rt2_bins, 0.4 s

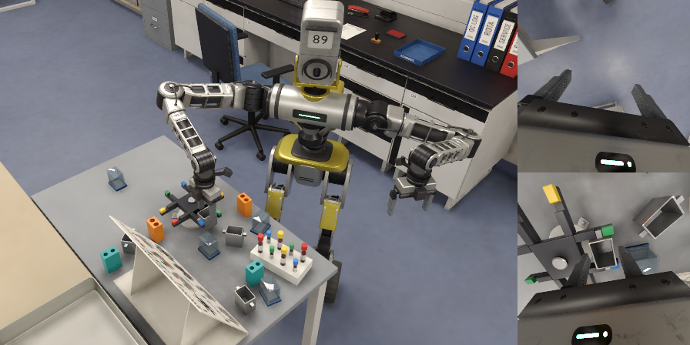R 418 -271 96, 0 0 -100, 51 86 0, 51. L 299 370 173, 0 0 -100, -46 89 0, 110. Base. Camera 1452 186 1202, -74 -20 -64, -27 96 2

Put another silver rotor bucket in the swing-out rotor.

0 133 146 148 128 127 76 101 128 128 128 128 128 128 0 128 128 128
